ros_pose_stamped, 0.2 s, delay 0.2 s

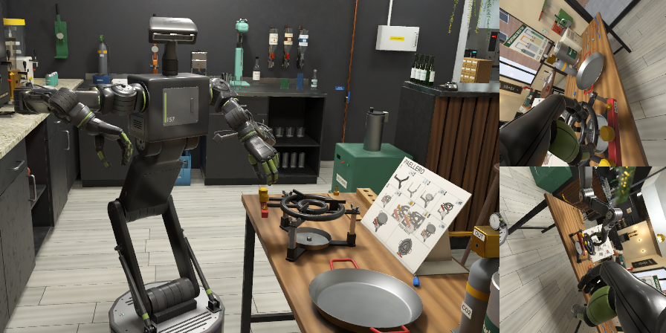R 398 -424 317, 42 2 -91, 15 98 9, 27, tips 15 26 125, 21 68 126, 4 68 125, -13 69 122, -27 70 109. L 561 26 233, 8 30 -95, -99 11 -5, 45, tips 15 -17 124, 24 -77 125, 7 -77 125, -10 -40 66, -21 -40 59. Base. Camera 1689 -1059 734, -71 64 -28, 66 75 5
right_pose: {position: {x: 0.3978, y: -0.4241, z: 0.3170}, orientation: {x: 0.085, y: 0.972, z: 0.028, w: 0.215}}
right_gripper: {position: 0.0272}
right_thumb: {thumb_x: 0.0149, thumb_y: 0.0257, thumb_z: 0.1248}
right_index: {index_x: 0.0211, index_y: 0.0681, index_z: 0.1255}
right_middle: {middle_x: 0.0041, middle_y: 0.0677, middle_z: 0.1250}
right_ring: {ring_x: -0.0126, ring_y: 0.0689, ring_z: 0.1218}
right_little: {little_x: -0.0272, little_y: 0.0700, little_z: 0.1091}
left_pose: {position: {x: 0.5608, y: 0.0262, z: 0.2329}, orientation: {x: -0.662, y: 0.732, z: 0.085, w: 0.135}}
left_gripper: {position: 0.0448}
left_thumb: {thumb_x: 0.0150, thumb_y: -0.0169, thumb_z: 0.1241}
left_index: {index_x: 0.0240, index_y: -0.0767, index_z: 0.1251}
left_middle: {middle_x: 0.0067, middle_y: -0.0768, middle_z: 0.1255}
left_ring: {ring_x: -0.0098, ring_y: -0.0403, ring_z: 0.0661}
left_little: {little_x: -0.0210, little_y: -0.0396, little_z: 0.0592}
base: {forward: 0.0000, left: 0.0000, turn_left: 0.000}

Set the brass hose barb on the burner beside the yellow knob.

right_pose: {position: {x: 0.4043, y: -0.4297, z: 0.3117}, orientation: {x: 0.086, y: 0.973, z: 0.030, w: 0.212}}
right_thumb: {thumb_x: 0.0150, thumb_y: 0.0258, thumb_z: 0.1248}
right_index: {index_x: 0.0211, index_y: 0.0688, index_z: 0.1252}
right_middle: {middle_x: 0.0041, middle_y: 0.0683, middle_z: 0.1250}
right_ring: {ring_x: -0.0126, ring_y: 0.0687, ring_z: 0.1218}
right_little: {little_x: -0.0271, little_y: 0.0700, little_z: 0.1091}
left_pose: {position: {x: 0.5667, y: 0.0207, z: 0.2296}, orientation: {x: -0.662, y: 0.732, z: 0.088, w: 0.134}}
left_gripper: {position: 0.0450}
left_thumb: {thumb_x: 0.0150, thumb_y: -0.0170, thumb_z: 0.1242}
left_index: {index_x: 0.0239, index_y: -0.0766, index_z: 0.1251}
left_ring: {ring_x: -0.0099, ring_y: -0.0403, ring_z: 0.0663}
left_little: {little_x: -0.0215, little_y: -0.0396, little_z: 0.0585}
base: {forward: 0.0732, left: -0.0514, turn_left: 0.168}
